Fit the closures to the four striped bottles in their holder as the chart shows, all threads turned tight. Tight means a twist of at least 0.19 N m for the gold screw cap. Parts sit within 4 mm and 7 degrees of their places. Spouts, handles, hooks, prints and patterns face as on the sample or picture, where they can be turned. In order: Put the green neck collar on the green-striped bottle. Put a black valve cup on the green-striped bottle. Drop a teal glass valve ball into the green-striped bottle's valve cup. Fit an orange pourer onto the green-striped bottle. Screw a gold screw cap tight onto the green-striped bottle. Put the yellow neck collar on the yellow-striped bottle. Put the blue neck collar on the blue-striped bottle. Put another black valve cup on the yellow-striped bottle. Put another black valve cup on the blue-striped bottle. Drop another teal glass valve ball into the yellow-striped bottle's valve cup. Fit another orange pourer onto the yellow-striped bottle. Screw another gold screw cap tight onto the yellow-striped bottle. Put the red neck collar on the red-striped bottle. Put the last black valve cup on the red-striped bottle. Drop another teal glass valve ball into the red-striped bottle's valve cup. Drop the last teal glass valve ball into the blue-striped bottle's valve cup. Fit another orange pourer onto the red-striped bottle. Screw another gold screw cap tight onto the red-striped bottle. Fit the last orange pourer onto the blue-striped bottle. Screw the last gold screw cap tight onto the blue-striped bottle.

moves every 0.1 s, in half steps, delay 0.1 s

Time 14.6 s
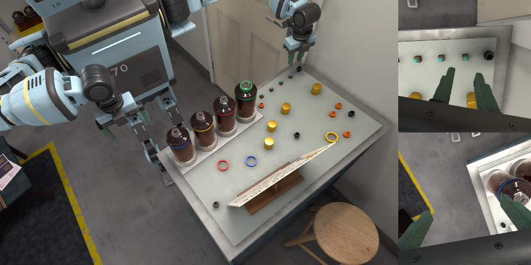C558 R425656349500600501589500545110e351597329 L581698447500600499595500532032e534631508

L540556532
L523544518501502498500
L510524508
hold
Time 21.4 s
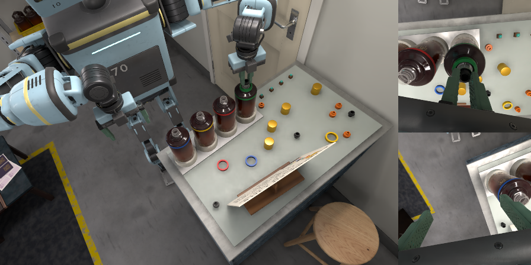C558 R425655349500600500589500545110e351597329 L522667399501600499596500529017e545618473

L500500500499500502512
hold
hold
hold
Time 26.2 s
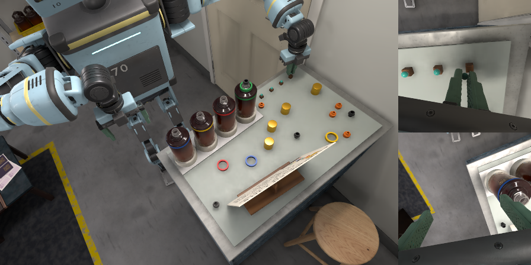C558 R426655349500600501589500545110e351597329 L577709444500600499596500529010e535631506

L448426455
L444430454
L443432451
L441434449
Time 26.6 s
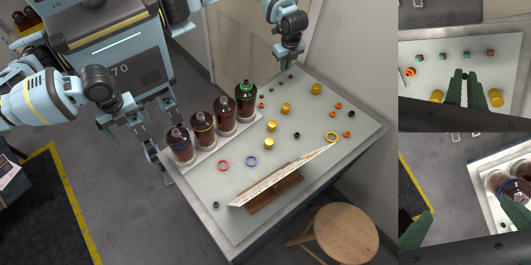C558 R425656349500600501589500545110e351597329 L565693435501600499596500529010e535631507

L439434448
L439436448
L438436447
L439438448
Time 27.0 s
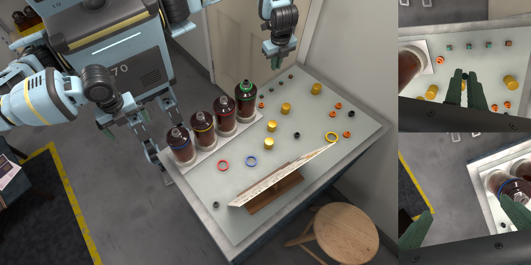C558 R425656349500600501589500545110e351597329 L552679424501600499596500529010e538628501

L439438448
L438442447
L434450444e518464439
L429468440
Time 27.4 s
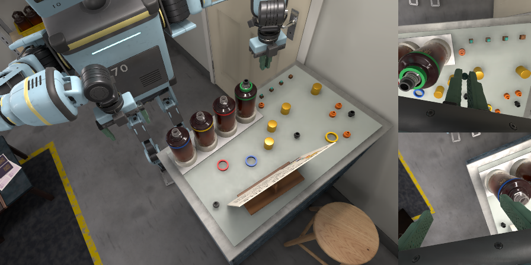C558 R425656349500600501589500545110e351597329 L539665413501600499596500529010e542624490

L431488441
L442502453
L461500466
L480500483
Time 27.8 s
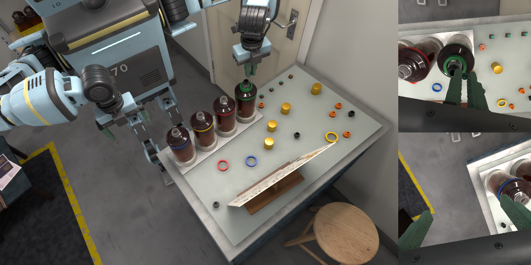C558 R425656349500600501589500545110e351597329 L524661401501600499596500529010e545617476

hold
hold
hold
L500508500
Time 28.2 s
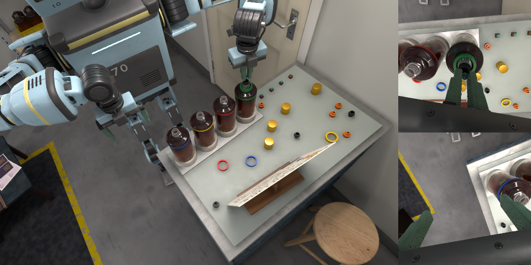C558 R425655349500600501589500545110e351597329 L522661399500600499596500529010e545616473

L498514499
L500516500
L500514500500500500512
L500508500
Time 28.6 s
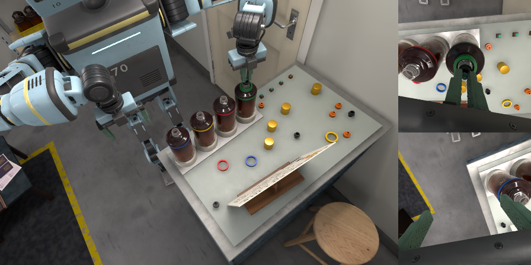C558 R425656349500600501589500545110e351597329 L522664399500600499596500529010e545617473

L500504500
hold
hold
hold
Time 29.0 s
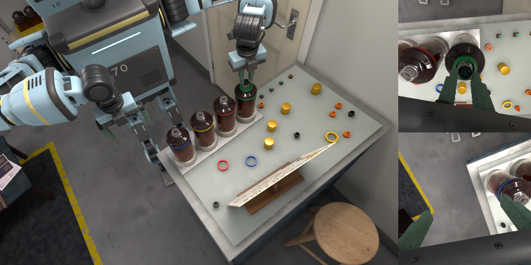C558 R425656349500600501589500545110e351597329 L522665399500600499596500529022e545617473

L500494500
L504488501500502500507
L520482511498508499500
L539480522494516498500
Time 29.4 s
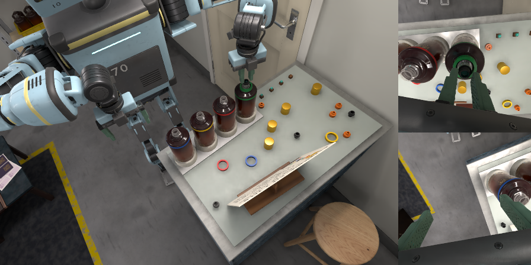C558 R425656349500600501589500545110e351597329 L522664399500600499596500529022e545617473

L558498534488522498500
L567526539486526497500
L560556535486528497500
L544576525486528497500
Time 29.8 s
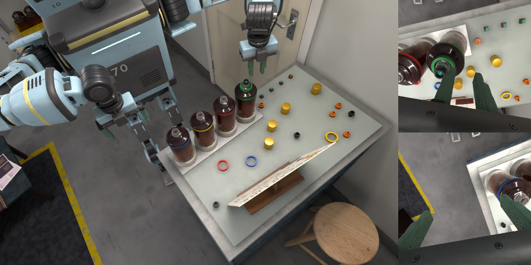C558 R425656349500600501589500545110e351597329 L533664406501600492599500514029e543622486

L527590515485528499500
L515594507485528499500
L508598503487530500500
L504596501487530502500
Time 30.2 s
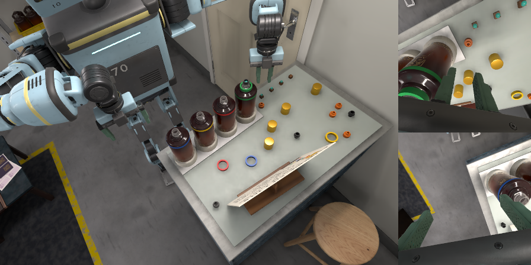C558 R425656349500600501589500545110e351597329 L540680409499598483600500495029e540627497

L503594499486528504500
L501590498487524502500
L500576500491516501500
L499558502
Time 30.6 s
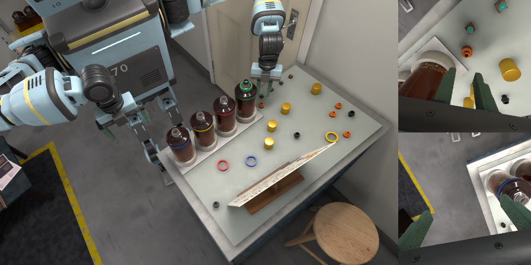C558 R425655349500600501589500545110e351597329 L541703409492596473596500472029e539629498

L500530500
hold
hold
hold
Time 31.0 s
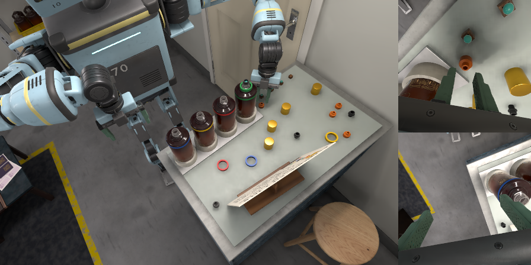C558 R425655349500600501589500545110e351597329 L541711409491595472595500469029e540630496

L500508500
L500518500
L500524500
L500522500
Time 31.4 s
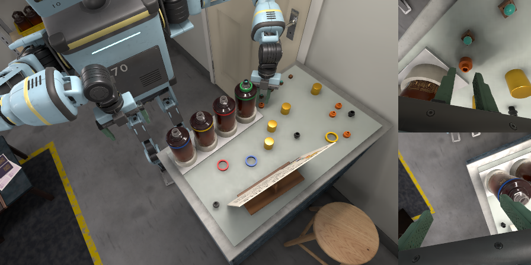C558 R425656349500600501589500545110e351597329 L541712409491596472595500469029e540630496

L500514500
L500508500
hold
hold
